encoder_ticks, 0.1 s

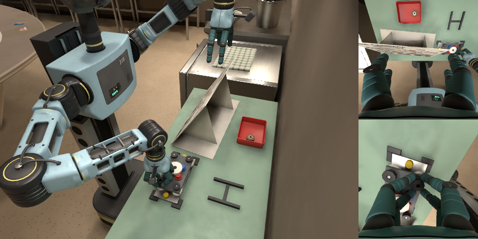R joints 89 67 -96 125 86 -85 -139, 388 -237 63, 0 0 -100, -95 -30 0, 8, tips 18 -12 131, 19 12 131, -19 12 131, -19 -12 131. L joints 127 13 -91 56 -63 115 -42, 491 88 402, 0 0 -100, 0 -100 0, 112, tips 19 66 131, 19 -66 131, -19 -66 131, -19 66 131. Torso joints 651. Base. Camera 640 -609 729, -30 68 -67, 93 37 -5
3060,2814,960,3474,3023,1083,461,8,18,-12,131,19,12,131,-19,12,131,-19,-12,131,3491,2199,1008,2680,1333,3360,1569,112,19,66,131,19,-66,131,-19,-66,131,-19,66,131,651,0,0,2048

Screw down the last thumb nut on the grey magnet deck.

3056,2816,965,3474,3023,1081,605,0,18,-8,131,19,8,131,-19,8,131,-19,-8,131,3491,2200,1008,2680,1333,3360,1570,112,19,66,131,19,-66,131,-19,-66,131,-19,66,131,651,0,0,2048
